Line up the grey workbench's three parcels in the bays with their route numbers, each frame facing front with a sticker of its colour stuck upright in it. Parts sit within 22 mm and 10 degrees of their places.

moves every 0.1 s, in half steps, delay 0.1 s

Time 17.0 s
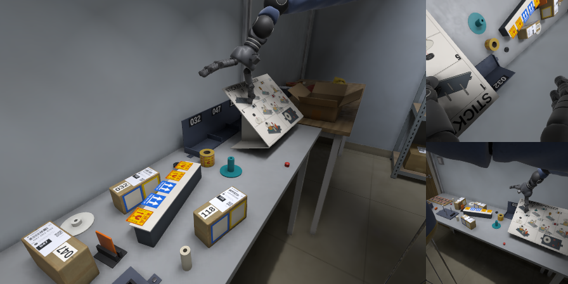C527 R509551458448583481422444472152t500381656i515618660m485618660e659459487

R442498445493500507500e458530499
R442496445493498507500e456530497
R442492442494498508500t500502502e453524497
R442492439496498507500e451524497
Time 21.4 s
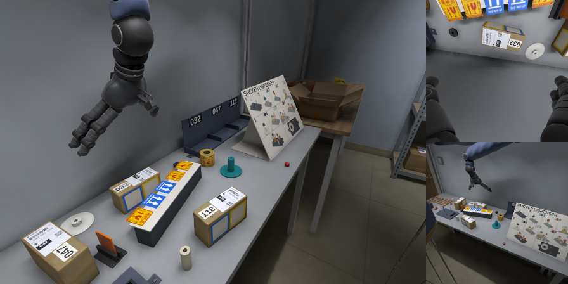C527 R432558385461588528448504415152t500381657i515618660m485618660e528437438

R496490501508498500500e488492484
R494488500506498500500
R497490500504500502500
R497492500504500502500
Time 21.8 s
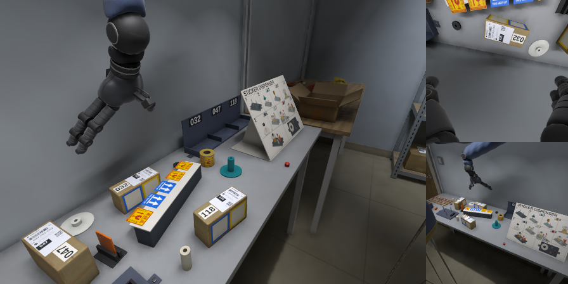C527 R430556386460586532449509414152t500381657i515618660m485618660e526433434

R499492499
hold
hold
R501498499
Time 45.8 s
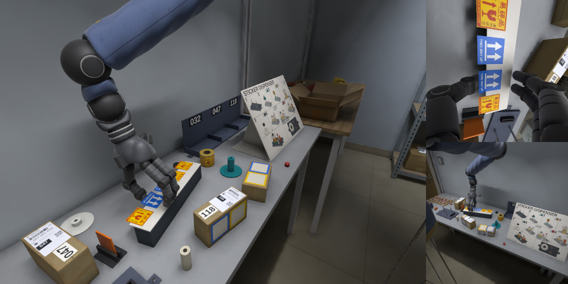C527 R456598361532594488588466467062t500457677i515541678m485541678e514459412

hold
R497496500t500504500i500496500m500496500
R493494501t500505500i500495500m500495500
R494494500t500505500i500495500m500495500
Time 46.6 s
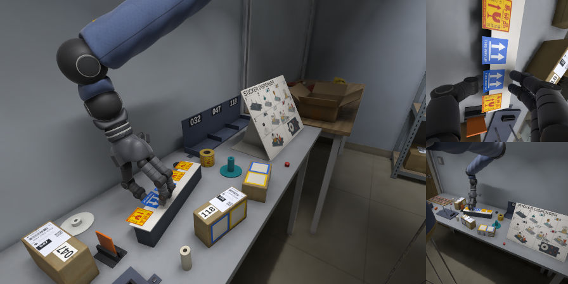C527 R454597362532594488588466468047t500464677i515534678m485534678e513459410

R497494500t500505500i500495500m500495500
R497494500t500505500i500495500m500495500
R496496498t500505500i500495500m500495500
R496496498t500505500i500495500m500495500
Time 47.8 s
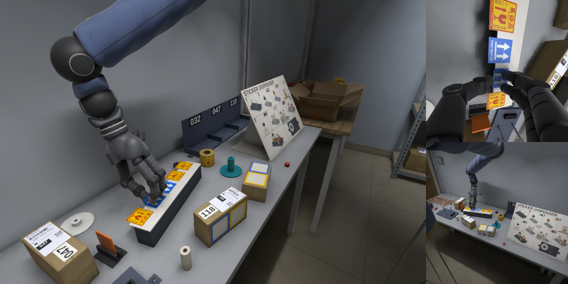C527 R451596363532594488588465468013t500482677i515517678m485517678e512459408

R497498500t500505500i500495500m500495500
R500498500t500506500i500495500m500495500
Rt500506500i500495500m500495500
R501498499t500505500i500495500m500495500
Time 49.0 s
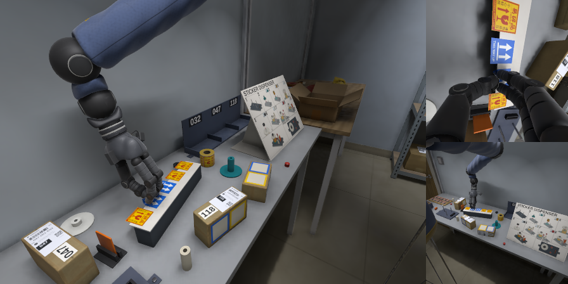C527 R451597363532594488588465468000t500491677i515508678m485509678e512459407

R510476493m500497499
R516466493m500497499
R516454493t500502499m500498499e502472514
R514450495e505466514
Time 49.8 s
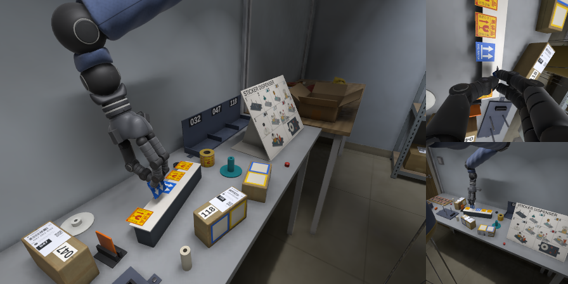C527 R458582363532594488588465468000t500491676i515508678m485508678e515449417

R590476536499502490500e538476560
R605478544497502489500e546486572
R608482550497502489500t500503499m500498499
R608488552497502489500i500497499
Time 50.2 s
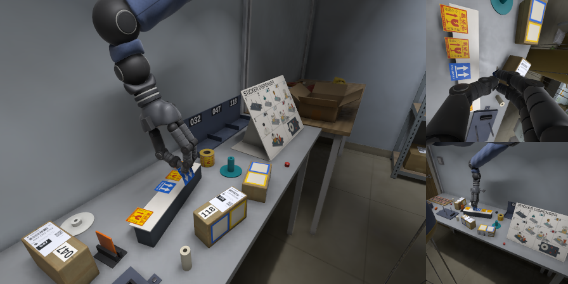C527 R478577371538591486585459467000t500491676i515508678m485508678e523441431

R606496551497500489500
R605500552499500487500
R606506554497500489500m500497499
R606512554497500489500
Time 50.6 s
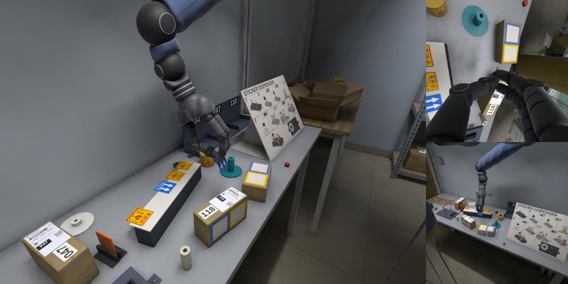C527 R501577383545588484582453467000t500491676i515508678m485508678e537441447

R606518554495500489500i500498499m500498499e558510553
R600524551495500489500
R589526545495498491500t500502499
R575528536496498493500
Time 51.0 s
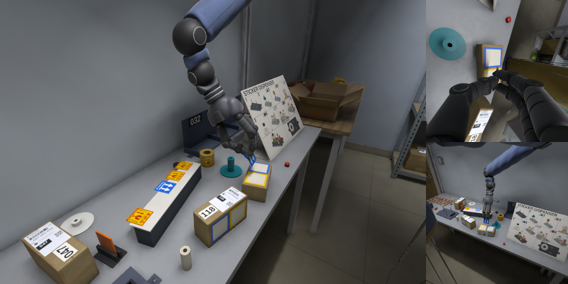C527 R524582395551584481578446470000t500491676i515508678m485508677e551443460

R549528523
R528532512497498497500
R508532506499498499500
R496528504
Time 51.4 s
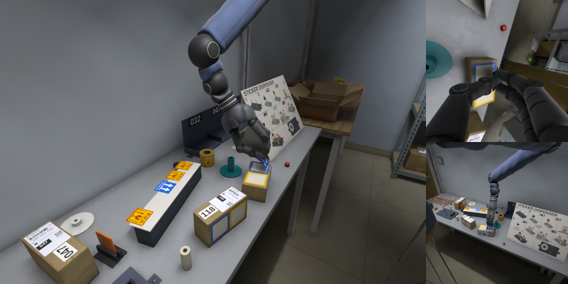C527 R534589400554582479577443472000t500491676i515508678m485508677e557447464

R490524501
R490518501
R493508501
hold
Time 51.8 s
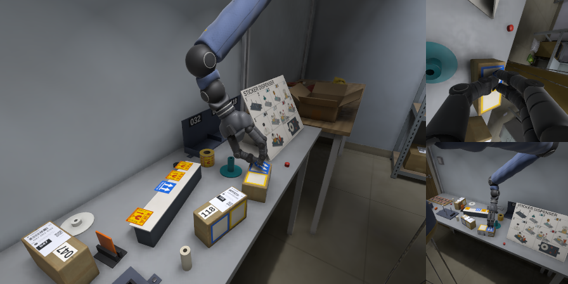C527 R532594401554582479577442472000t500491676i515508678m485508677e555451463

hold
hold
hold
hold
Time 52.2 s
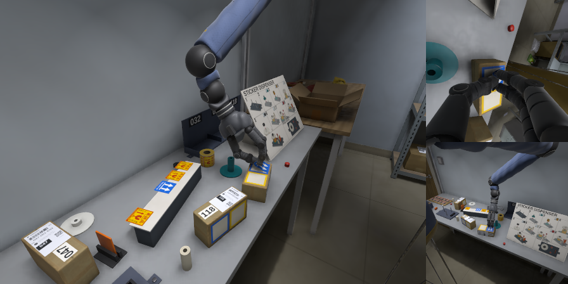C527 R532595401553582479577443472000t500491676i515508678m485508677e555451462

R500496497
hold
R500496497
R500498497
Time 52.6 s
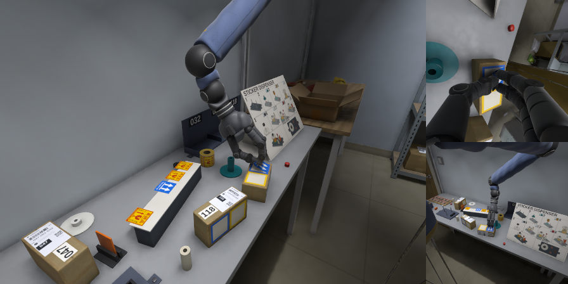C527 R531594401553582479577443472000t500491676i515508678m485508677e555451462

hold
Ri500499500m500499500
R500496497500498503500t500501500
R499494496500496506500t500499500i500501500m500501500
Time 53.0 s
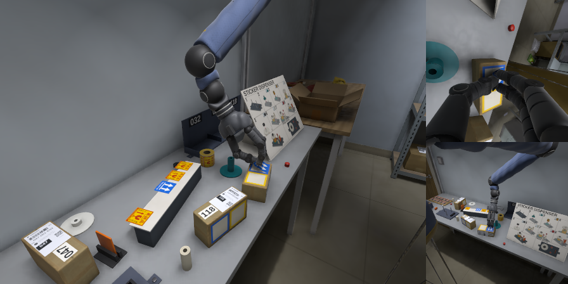C527 R531595401553582480577443472000t500491676i515508678m485508678e555451462

R499494496500496506500t500498500i500502500m500502500
R502496496501496507500t500496500i500504500m500504500e503490503
R503498497501496510500t500495500i500505500m500505500
R503496497501498510500t500493500i500505500
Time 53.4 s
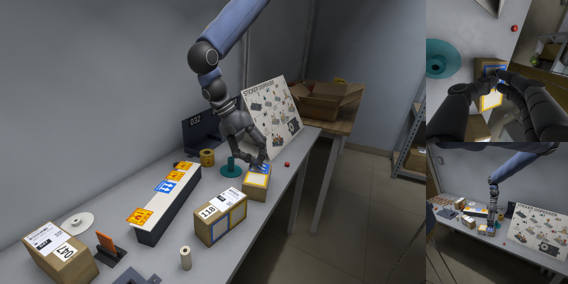C527 R531594400550585482581447474000t500489676i515510678m485511678e556449463

R507496496503500509500t500494500m500503500
R510494496503500509500t500495500
R511494495504500510500
R510494493503500509500i500501500
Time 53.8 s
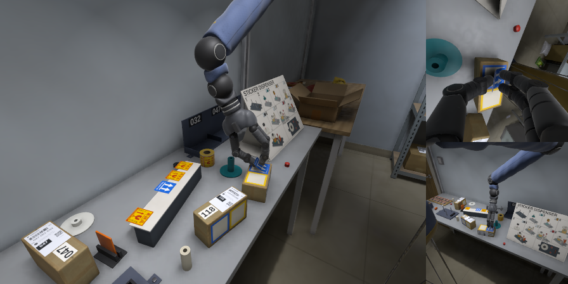C527 R532594400544588483584453474010t500482676i515514678m485514678e559448466

R506494494501500504500
hold
Rt500501500
hold
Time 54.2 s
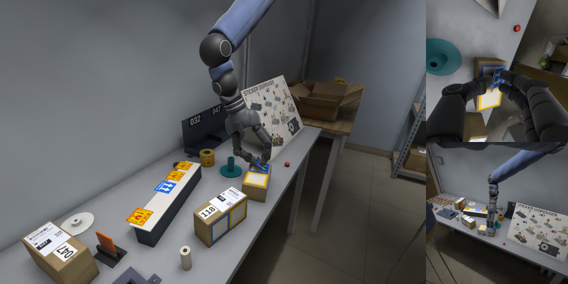C527 R533593400541590484586456473011t500481676i515515678m485514678e562447468

Rt500502500
hold
R504498499
Rt500501500
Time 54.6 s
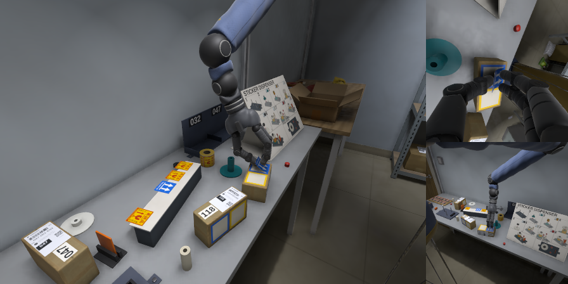C527 R533593400541590484586456474009t500483676i515515678m485514678e562447468

hold
hold
R501498499503498509500
R503498497507496519500t500500501
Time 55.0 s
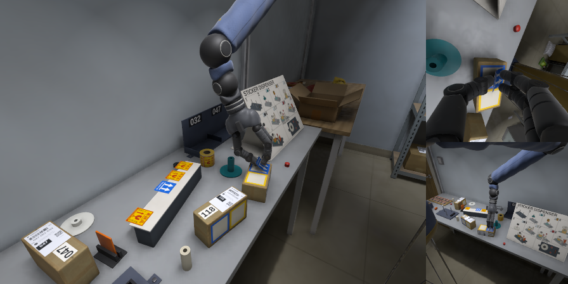C527 R533594400541590484586457474009t500484676i515515678m485514678e562447468

R504498496511494529500
R503500494513494540500e564516536
R507502496514496547500
R510504496514498547500
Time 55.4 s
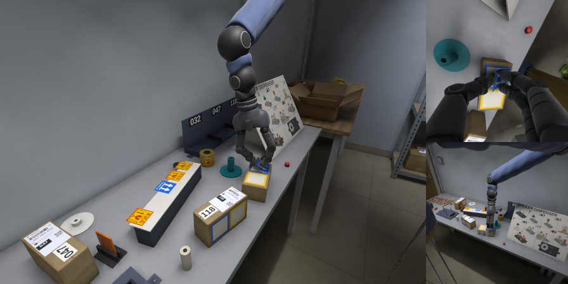C527 R533594400518598494595481475009t500484677i515515678m485514678e571447473

R509504495512500539500
R507504493509500530500
R504506493506500521500t500500499
R503506497504500513500
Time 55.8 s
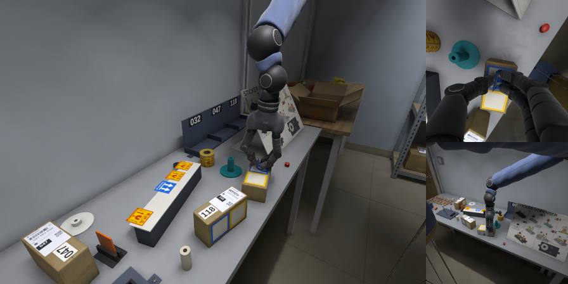C527 R534596400492600502596508475009t500484677i515515678m485514678e582451478

R501508499501500507500i500501501m500501501
R501510499500500506500
Ri500503502
R501508499t500501500i500504503m500503502
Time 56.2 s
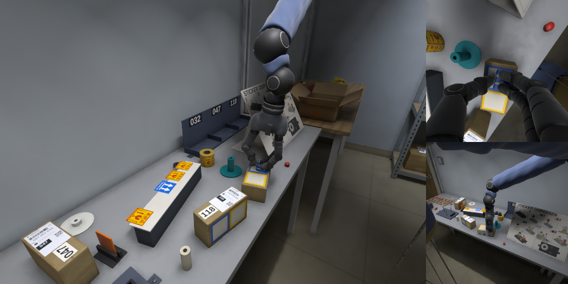C527 R534596399487599504596514475007t500483677i515512676m485512677e586453479

Rm500504502
Ri500505503m500505502
Rt500502499i500506503
Rt500500499i500508504m500508503
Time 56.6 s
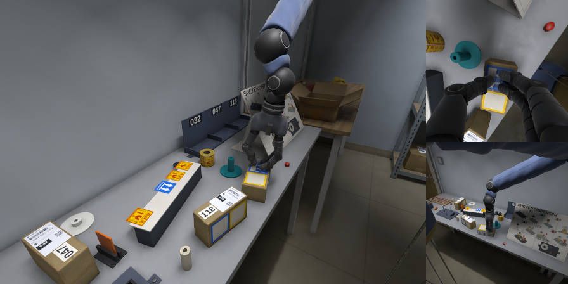C527 R534596400487599504596514475007t500483677i515512676m485512677e586453479

R499508499t500490499i500518504m500518503
R494506500t500485499i500525503m500524502
R492506500t500484498i500528503m500527502
R490502501t500486498i500529504m500527503
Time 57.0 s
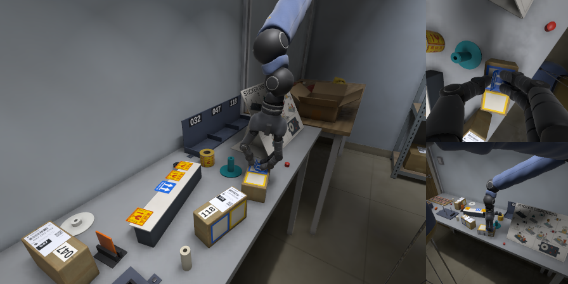C527 R533597400487599504596513475018t500476676i515516675m485517675e586453479

R494502500t500495500i500527504m500524503
R497506500t500502501i500521503m500518503
Ri500517503m500514503
Rt500503501i500514504m500511504
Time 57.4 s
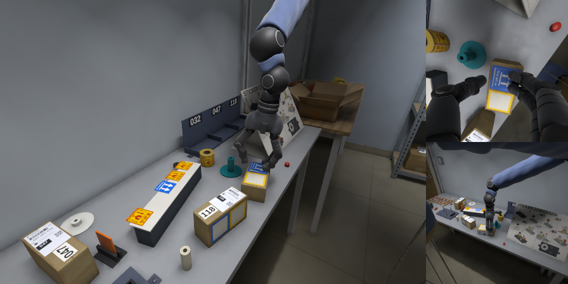C527 R530596400487599503596514475044t500468676i515533677m485535677e585452479

R506510497i500512504m500509504
R506510497i500510504m500507504
Ri500509503m500506503
Ri500508503m500505503
R504506499i500507503m500504502
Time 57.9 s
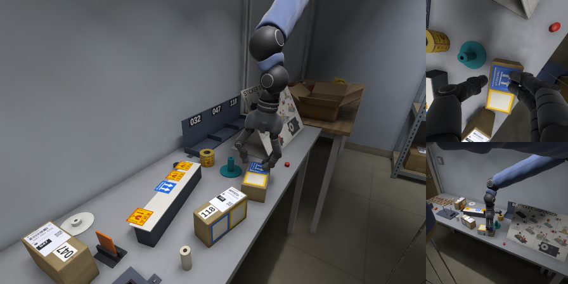C527 R530595400487599503596513475042t500470677i515534678m485534679e585452479

R501496499i500507503m500503502
R497494500501502501500i500505502m500502502
R490496501501506501500i500503501m500498500
R490502501501508501500i500499500m500493498
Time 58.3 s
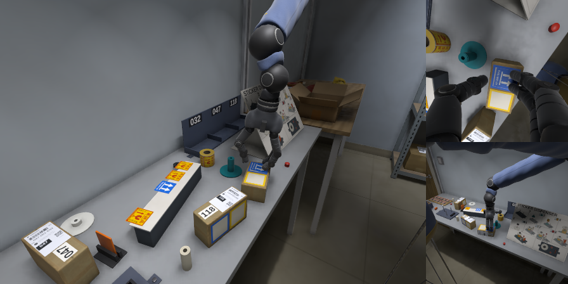C527 R530594401487599503596513474045t500470677i515537681m485537681e585452479

R494510500i500496499m500493497
R497514500i500494499m500494498
Ri500494499m500497499
R497504500i500492499
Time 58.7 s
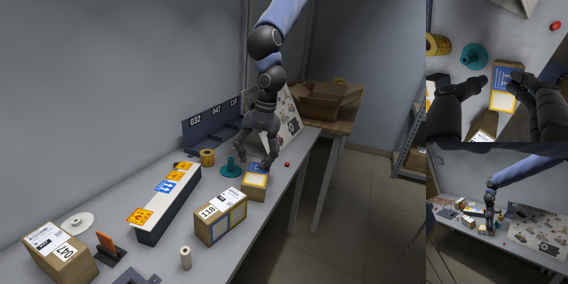C527 R528595401488599504595513471041t500470677i515537679m485530678e583452479

R496496498i500491499
R492492500500502503500i500492499
R483494505499506501500i500496499
R483500505499506501500i500499500
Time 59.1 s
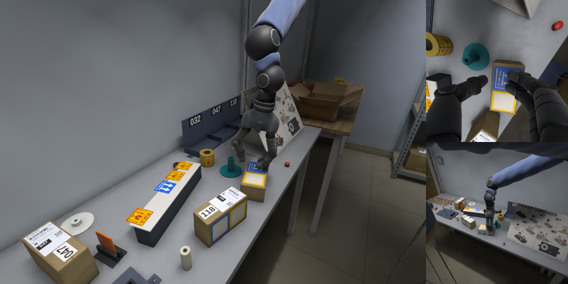C527 R527595402487599504595514470037t500470677i515529678m485529678e583452479

R491508503i500501500
R499510499
hold
R500498497i500502501
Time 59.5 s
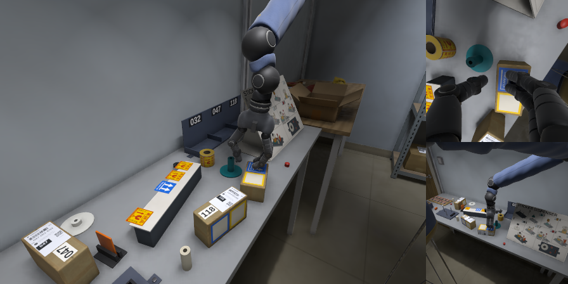C527 R525596403487599504594513468035t500470677i515527677m485528678e583452478

R500486497i500503501m500501501e503488503
R506470497501502501500
R516456493501504501500i500501500
R519460493500504500500
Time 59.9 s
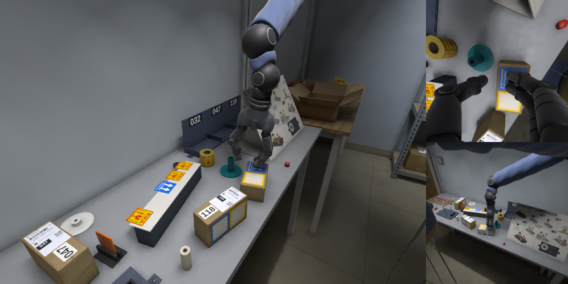C527 R525593403487599504593514467037t500470677i515529678m485529678e583450479

R510478493
R503494497
hold
hold
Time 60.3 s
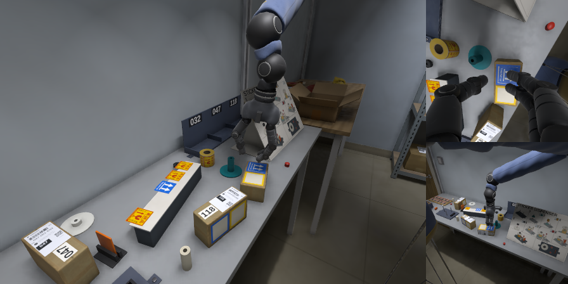C527 R527588402487599504593514466037t500470677i515529678m485529678e585448480

hold
R486494485501498499500t500496500i500504500m500504500
R468492472t500488500i500512500m500512500
R442488459504496496500t500488500i500512500m500512500
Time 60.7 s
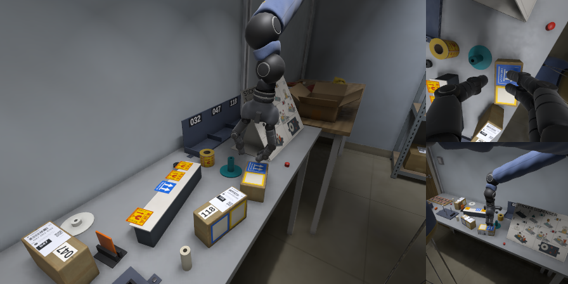C527 R526588401487599504593514466038t500469677i515529678m485529678e583448479

R424486448506494492500e394492443
R407484439506496489500e379484430
R400484435506498489500e379488419
R398484436505500487500e391496416
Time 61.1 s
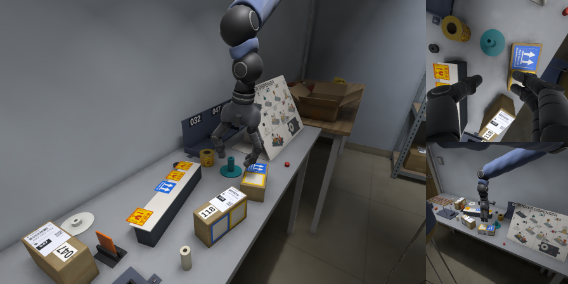C527 R510586391492599507595509470061t500458677i515541678m485541678e561446467

R398486439503500486500e399496414
R397490438502502484500e402504405
R398494436500504483500e408510400
R399498434498504483500e416516400
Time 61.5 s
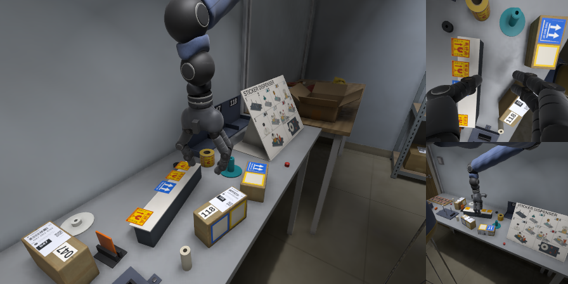C527 R487583378504600509595499469061t500457677i515541678m485541678e537445448

R397500432495504483500e424516396
R403506429491504481500
R406508427488506481500
R423520430485504481500e441518382
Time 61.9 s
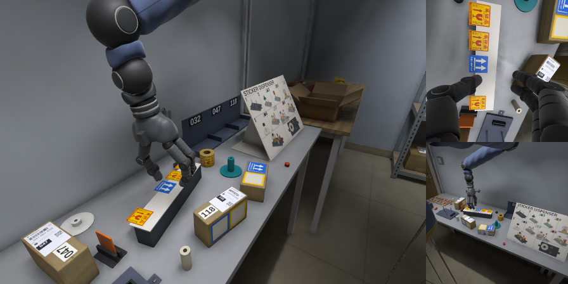C527 R464584364519598503593484467061t500457677i515541678m485541678e519448424

R434518436481504485500e449512394
R453512451483502491500e471524426
R475510468489502494500
R492506486
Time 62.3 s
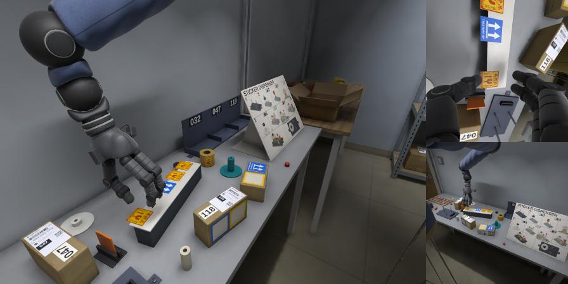C527 R449588350531595490589467467061t500457677i515541678m485541678e509453403

R500502494499500501500
hold
hold
R501518499
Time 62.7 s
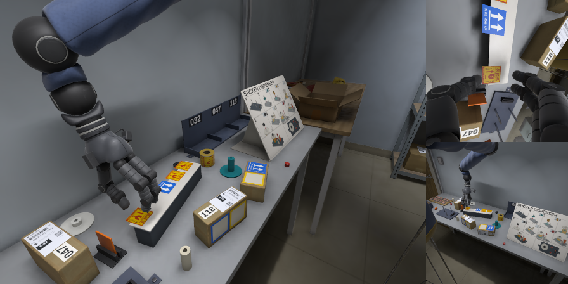C527 R448589348532594488588466468061t500457677i515541678m485541678e508455400

R503538497
R504542496
R504534496
R514518495
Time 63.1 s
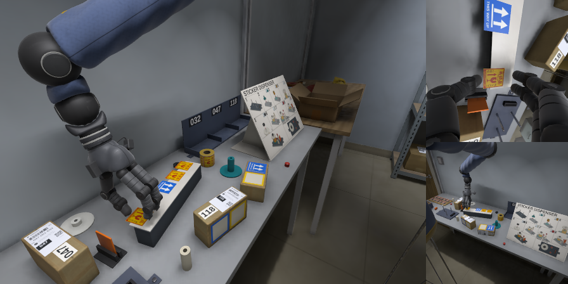C527 R448596348532594488588466468061t500457677i515541678m485541678e508459398

R521498491
R516492493
hold
hold
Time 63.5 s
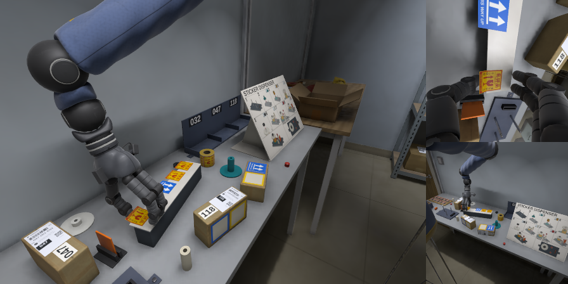C527 R451598347532594488588466468061t500457677i515541678m485541678e509460400

hold
hold
R499494499t500504500i500496500m500495500
R496494501t500505500i500495500
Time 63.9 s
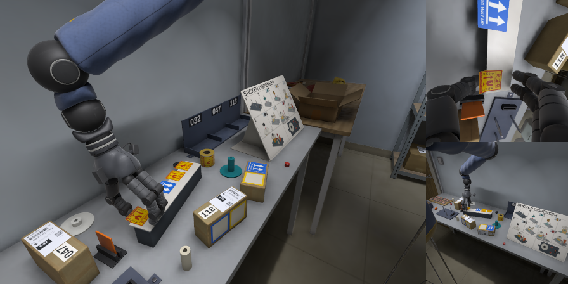C527 R451598347532594488588466468061t500457677i515541678m485541678e509461400

R494494500t500505500i500495500m500494500
R496496501t500505500i500495500m500494500
R497496500t500505500i500495500m500494500
R497496500t500505500i500495500m500494500
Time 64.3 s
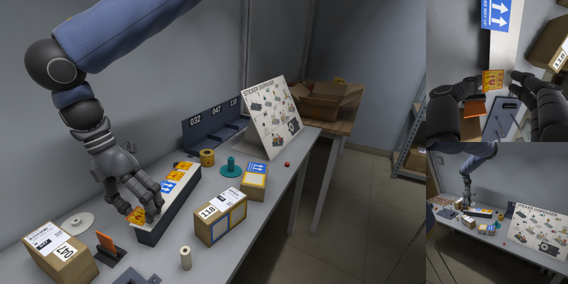C527 R450597348532594488588466468051t500462677i515536678m485535678e508460399

R497494500t500505500i500495500m500494500
R497494500t500505500i500495500m500494500
R497496500t500505500i500495500m500494500
R497496500t500505500i500495500m500494500
